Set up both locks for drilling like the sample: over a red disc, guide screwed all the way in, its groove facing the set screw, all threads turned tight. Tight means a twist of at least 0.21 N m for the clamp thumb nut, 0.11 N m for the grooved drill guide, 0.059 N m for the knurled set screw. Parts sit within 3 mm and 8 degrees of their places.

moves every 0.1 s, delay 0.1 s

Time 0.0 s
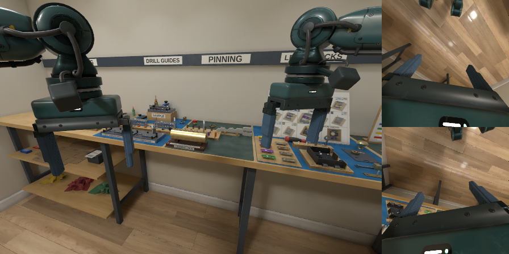C520 R550540331500600501403500477110e599498275 L452544314500600500403500477110e398503264 E487519

hold
R500499500 L500499500
R500495500e500495500 L500495500e500495500
R500489500e500488500 L500489500e500488500
R500483500e500482500 L500483500e500482500
R500479500e500479500 L500479500e500479500
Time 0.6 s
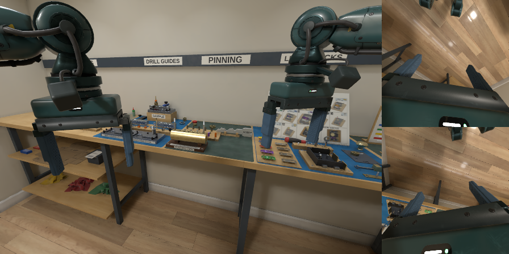C520 R550540331500600501403500477110e599498275 L452544314500600500403500477110e398503264 E487519

R500475500e499477500 L500475500e501477500
R500474500e499477500 L500474500e501477500
R500474500e499477500 L500474500e501477500
R500477500e500478500 L500477500e500478500
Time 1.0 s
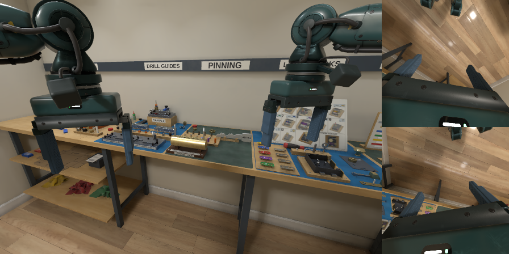C520 R551539331500600501403500477110e599497275 L452543314500600500403500477110e398502264 E487519

R500478500e500478500 L500478500e500478500
R500478500e500478500 L500478500e500478500
R500478500e500478500 L500478500e500478500
R500480500e500478500 L500479500e500479500
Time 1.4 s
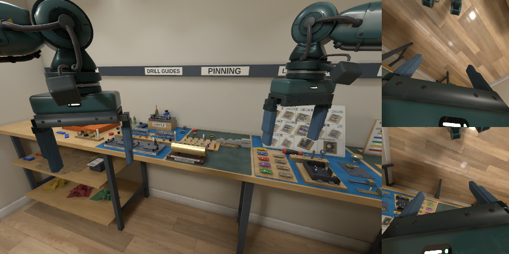C520 R551538331500600500403500477110e599497275 L452543314500600500403500477110e398502264 E487519

R500480500e500479500 L500479500e500479500
R500478500e500479500 L500479500e500479500
R500479500e500479500 L500480500e500479500
R500480500e500479500 L500480500e500479500
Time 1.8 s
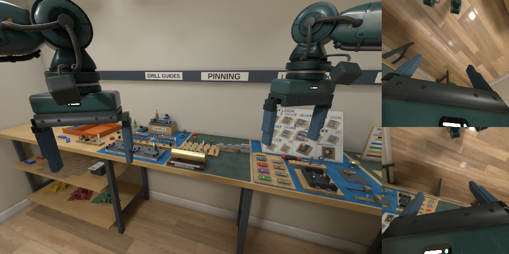C520 R551538331500600501403500477110e599497275 L452542314500600500403500477110e398502264 E487519

R500480500e500479500 L500480500e500479500
R500479500e500479500 L500479500e500479500
R500479500e500479500 L500479500e500479500
R500479500e500479500 L500478500e500479500
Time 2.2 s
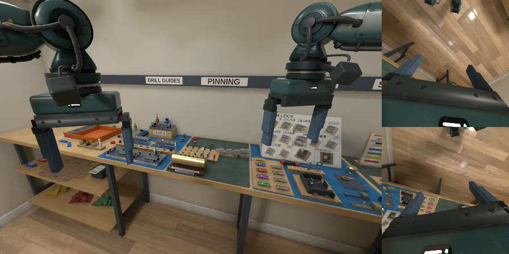C520 R551538331500600500403500477110e599497275 L452543314500600500403500477110e398502264 E487519

R500479500e500479500 L500479500e500479500
R500480500e501479501 L500480500e500479500
R500484500e502480501 L500484500e499480501
R500490500e502485501 L500490500e498485501
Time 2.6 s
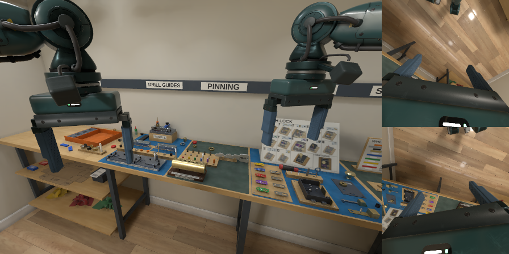C520 R551538331500600501403500477110e599497275 L452543314500600500403500477110e398502264 E487519

R500495500
L500499500
hold
hold
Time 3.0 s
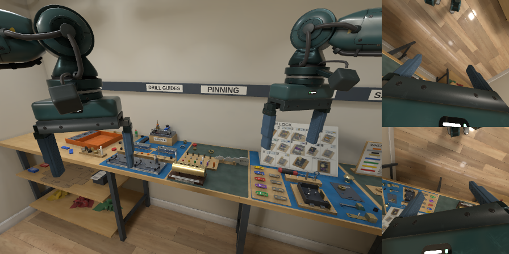C520 R550540331500600500403500477110e599498275 L452545314500600500403500477110e398503264 E487519

hold
R499498502501509505460 L514505505500498493460
R498496504502518511460 L531511510499496484460
R497493508502529518460 L552515516498492473460e499518517
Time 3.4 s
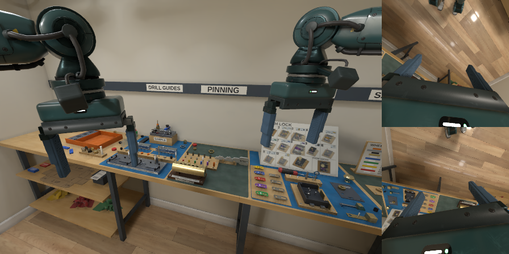C520 R550540332495600502401496485103e600498275 L456546316507600500403507475105e398503265 E487519

R497490510501537523460 L566513520497489465460e499524520
R499486512500540527460 L573505523496484460460e499529522
R501483514499540528467 L572495525494481458465e499532521
R504480516497539530500 L565484528492479458500e500531519
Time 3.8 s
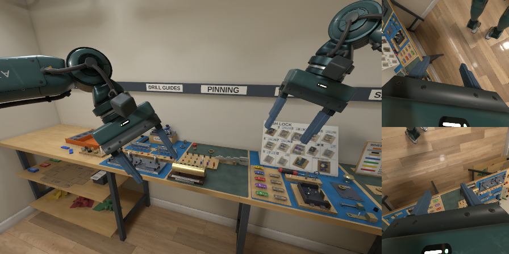C520 R549535336465593513414463534067e608504270 L482550324554584502424549458069e398513273 E487519

R506478518495538531500 L556477532490478459500e501531518
R510477519493536532500 L545470536488476460500e501529515
R514477519492534533500 L534467539487475460500e502527513
R518476519491533534500 L521466542485474461500
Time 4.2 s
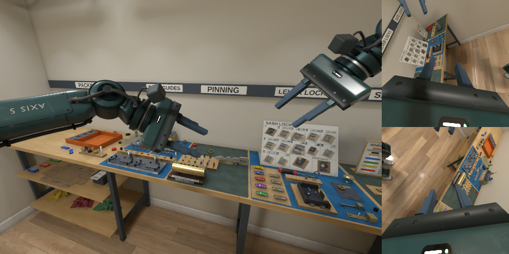C520 R553526343439572532467440573048e616513264 L504540338589543516478570432048e399525281 E487519

R521476519489532536500 L510467545483474463500
R525477520488530537500 L497470548482474464500
R529479520488527537500 L488475549481473465500
R530482519488524537500e510533495 L479483546481474467500
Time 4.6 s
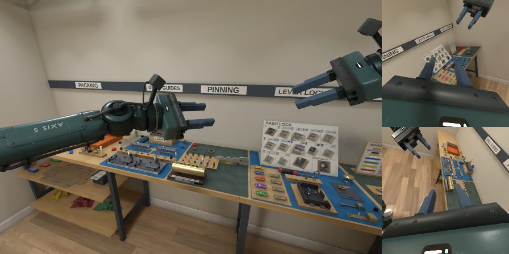C520 R562516352427543554533453582048e623527261 L507527357589502545539547421048e400534285 E487519

R531485517488522536500e507524492 L473489543481476470500
R533487517487520537500e505513485 L466498542480475470500
R536490518486520540500 L459505541478474470500
R540495518485519542500 L453515538477473470500e502509503
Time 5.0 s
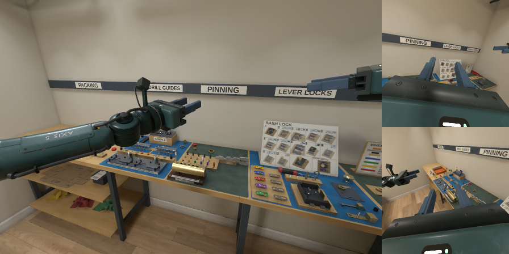C520 R576509359431515570571497571048e627538257 L495524375563484576577498436048e401538286 E487519

R542500518484517543500 L449523534476473470500e502510503
R542505519484516543500 L448534527474472471500e501510502
R541511520484515544500 L447541520473472472500e502507502
R538517519485513544500 L448549511471473473500
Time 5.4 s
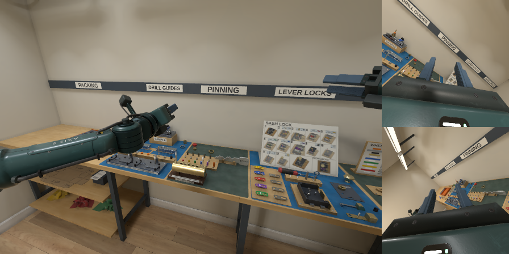C520 R593510367447494584568557546048e627537250 L473535388524497597582446478048e402541287 E487519

R536521519485512544500 L450554502471473474500
R532526520484511545500 L453559492470473475500
R528532521484510545500 L458563482468474476500
R522537521484509545500 L463563472467475477500
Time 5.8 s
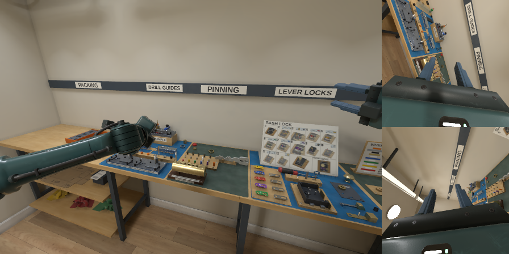C520 R607519375468487594521596520048e628539250 L453558387492535593553422534048e401545287 E487519

R517542522484508545500 L468562463466476479500
R510546522483508544500 L473559454465477480500e491511496
R503550522483508544500 L478555446463478481500
R494553521482508544500 L482547439462480482500
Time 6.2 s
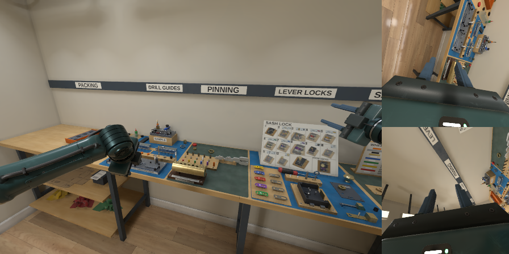C520 R614538385485496599458591498048e628543255 L441584371483579560510441580048e398552286 E487519

R486554520481508543500 L485541433461482483500
R478557518479509542500 L488529439465486486500
R470559516477509542500 L491518451472490489500
R461558513476510541500 L496508471484494493500
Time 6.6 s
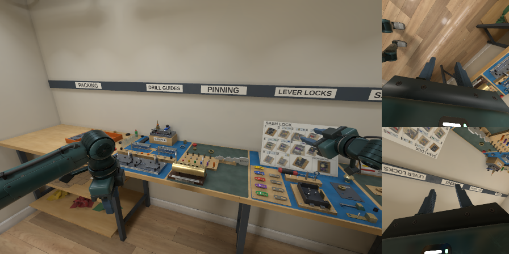C520 R607561393493518598412545486048e627549264 L435599345496599510481489598048e393558282 E487519

R454559509474511539500 L498503488493498497500
R447554503472513535500
R443552497470515533500
R441547489469517528500
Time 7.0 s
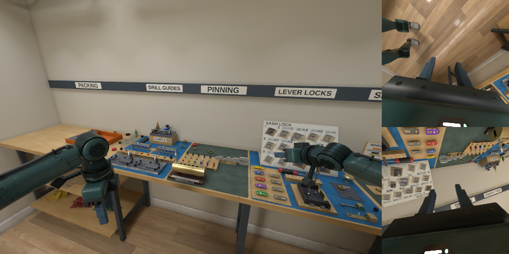C520 R587585396490550586401488496048e622557278 L434601340500600500477500597048e391560280 E487519

R440544481467520523500
R445535472466526516500
R452528463465531509500
R467515457468535500500
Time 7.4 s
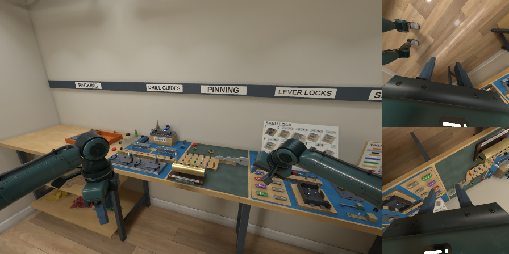C520 R563601387493582556414466539048e611566293 L434601340500600500477500597048e391560280 E487519

R483502454473538492500
R497490461482535487500
R505486471489527486500e482490517
R507489484494517490500e491487510
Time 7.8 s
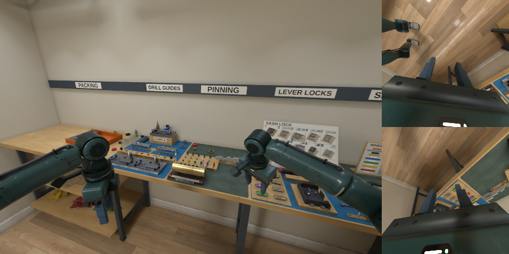C520 R556602370522595522444494583048e597568306 L434601340500600500477500597048e391560280 E487519

R505495494e497493504
Le499495500
hold
R501500500
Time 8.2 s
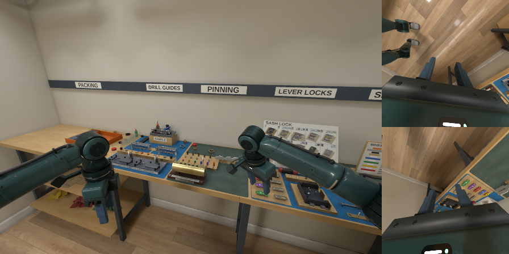C520 R557599367530594516453500588048e595564309 L434600340500600500477500597048e391559280 E487519

L500500500
E507512
E522537
E538565
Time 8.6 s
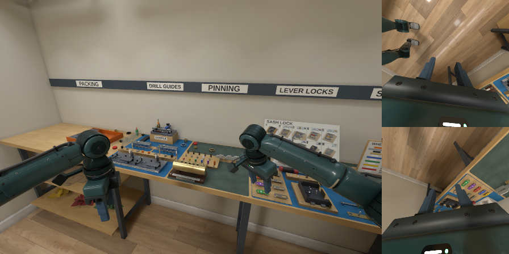C521 R559599366530594516453500588048e596564307 L436600341500600500478500598048e392558281 E488520

E548582
E544576
E530551
hold
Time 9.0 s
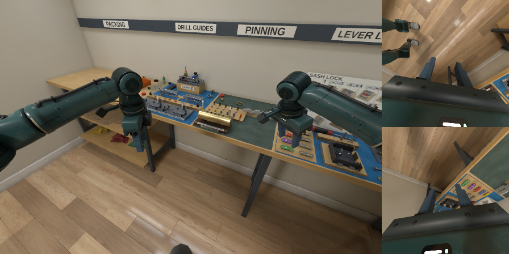C538 R583592354533594510470500595048e609557289 L457593351500600500496500600048e403551300 E498538

hold
hold
hold
hold
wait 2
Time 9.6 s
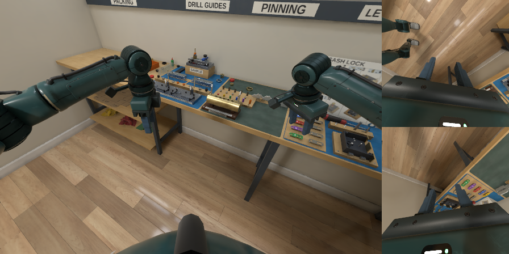C542 R587591351533594509473500596048e611556286 L461592352500600500500500600048e405550304 E500541

B503501500
B508502500
B515504500
B521506500
B526508500
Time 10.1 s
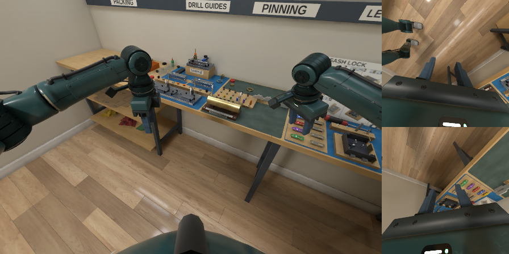C542 R587591351533594509473500596048e611556286 L461592352500600500500500600048e405550304 E500541

B531509500
B537511500
B542512499
B547513499
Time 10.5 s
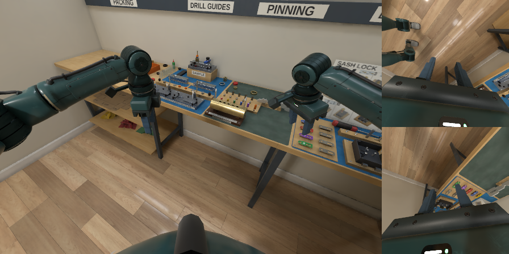C542 R587591351533594509473500596048e611556286 L461592353500600500500500600048e405550304 E500541

B551514500
B555516500
B558517500
B562518499
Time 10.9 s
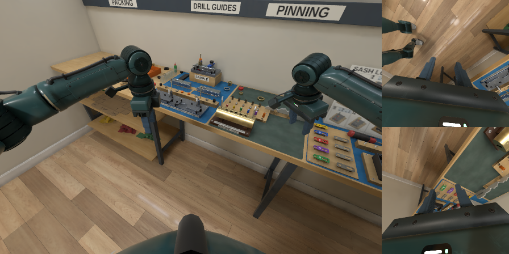C542 R587591351533594509473500596048e611556286 L461592352500600500500500600048e405550304 E500541

B565519500
B568519500
B569520500
B571520499
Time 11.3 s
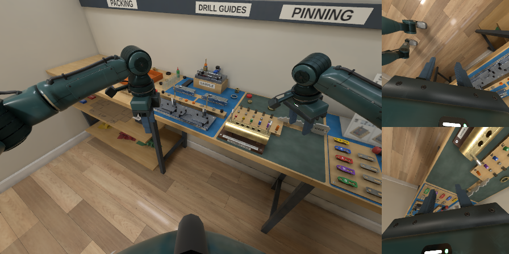C542 R587591351533594509473500596048e611556286 L461592352500600500500500600048e405550304 E500541

B572521499
B573521499
B574522500
B574521500
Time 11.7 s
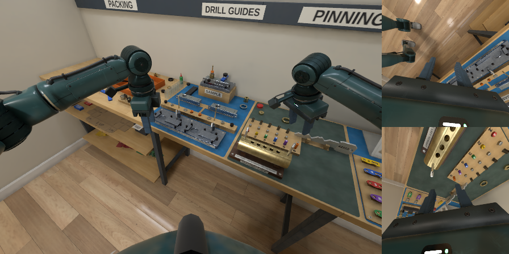C542 R587591351533594509473500596048e611556286 L461592352500600500500500600048e405550304 E500541

B573521500
B572520499
B570520499
B568520500
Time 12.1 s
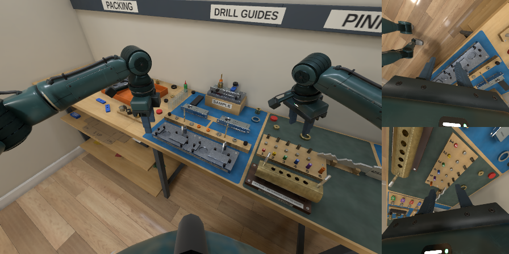C542 R587591351533594509473500596048e611556286 L461592352500600500500500600048e405550304 E500541

B565519500
B563518500
B560517499
B556516499
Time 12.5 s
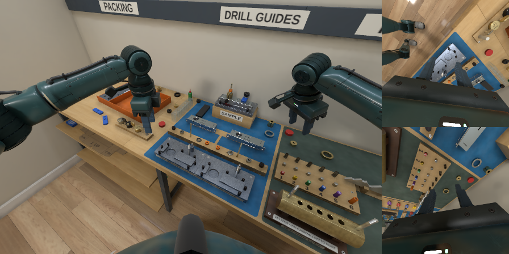C542 R587591351533594509473500596048e611556286 L461592352500600500500500600048e406550304 E500541

B552515500
B548514500
B543512500
B538511500
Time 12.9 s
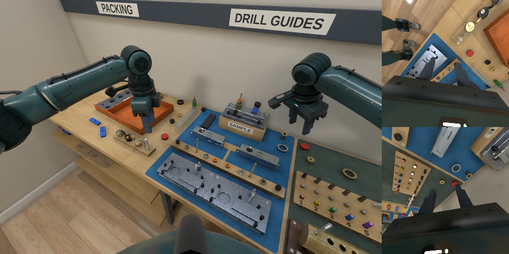C542 R587591351533594509473500596048e611556286 L461592352500600500500500600048e406550304 E500541

B532509500
B527508500
B522506500
B516505500
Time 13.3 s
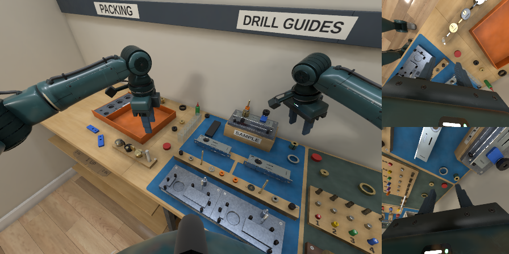C542 R587591351533594509473500596048e611556286 L461592352500600500500500600048e406550304 E500541

B510503499
hold
hold
hold
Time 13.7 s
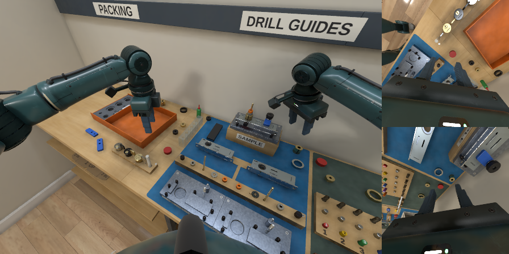C542 R587591351533594509473500596048e611556286 L461592352500600500500500600048e406550304 E500541

hold
hold
R514509499 L504513506
R529519498 L509527513
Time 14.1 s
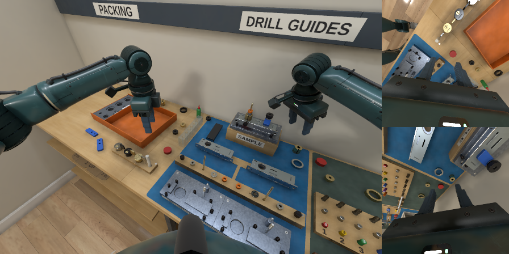C542 R587591351533594509473500596048e611556286 L461592352500600500500500600048e405550304 E500541

R544529497 L514541519
R551533497500501500500 L517548522500501500500
R554536497 L515553520
R553537497 L512553517
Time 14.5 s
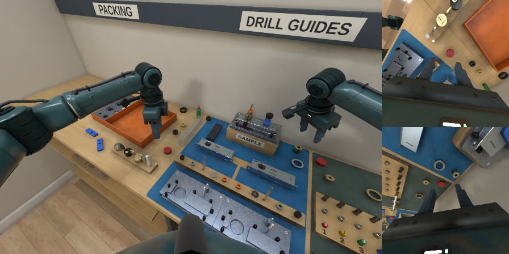C542 R603601350533594509474500597048e616558278 L466607359500600499500501600048e413556306 E500541

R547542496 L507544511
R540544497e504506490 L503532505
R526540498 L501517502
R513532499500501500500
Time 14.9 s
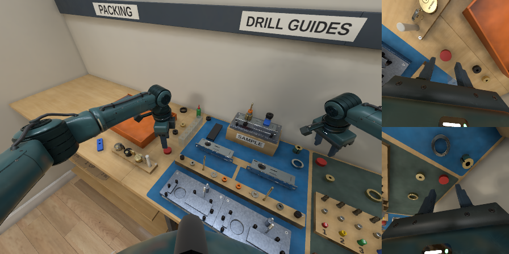C542 R623619349533594509474500597048e620561271 L469625364500600499501501600048e422564307 E500541

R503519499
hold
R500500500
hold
